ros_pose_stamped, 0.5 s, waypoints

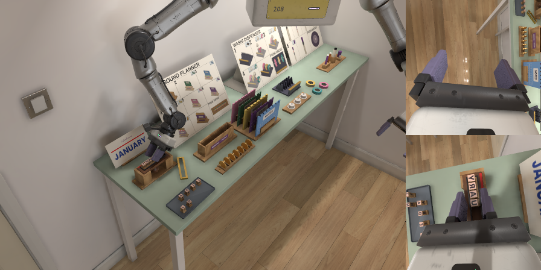R 265 -535 101, 53 -53 -66, -71 -71 0, 29. L 442 286 299, 28 -67 -68, -82 -54 19, 94. Camera 1208 -382 1024, -75 4 -66, 5 100 0
right_pose: {position: {x: 0.2651, y: -0.5352, z: 0.1010}, orientation: {x: 0.842, y: -0.349, z: 0.380, w: 0.158}}
right_gripper: {position: 0.0289}
left_pose: {position: {x: 0.4421, y: 0.2863, z: 0.2989}, orientation: {x: 0.825, y: -0.402, z: 0.299, w: 0.261}}
left_gripper: {position: 0.0940}

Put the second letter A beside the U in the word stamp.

right_pose: {position: {x: 0.2730, y: -0.5245, z: 0.1198}, orientation: {x: 0.842, y: -0.348, z: 0.380, w: 0.158}}
left_pose: {position: {x: 0.4420, y: 0.2864, z: 0.2989}, orientation: {x: 0.825, y: -0.402, z: 0.299, w: 0.261}}
